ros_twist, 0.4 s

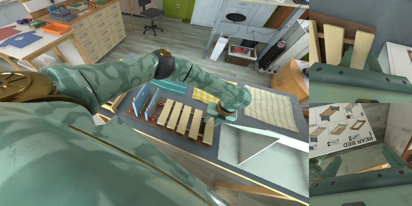R 478 -427 385, -20 -28 -94, 32 -93 20, 110. L 453 -46 31, -1 1 -100, 24 -97 -1, 39. Base. Head 37 56. Camera 97 43 545, 44 34 -83, 60 -80 0

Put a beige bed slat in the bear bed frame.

right_twist: {linear: {x: 0.000, y: 0.000, z: 0.000}, angular: {x: 0.00, y: 0.00, z: 0.00}}
right_gripper: {position: 0.110}
left_twist: {linear: {x: -0.002, y: 0.001, z: 0.014}, angular: {x: 0.00, y: 0.00, z: 0.00}}
left_gripper: {position: 0.029}
cmd_vel: {linear: {x: 0.000, y: 0.000}, angular: {z: 0.000}}
head: {pan: 0.00, tilt: 0.00}
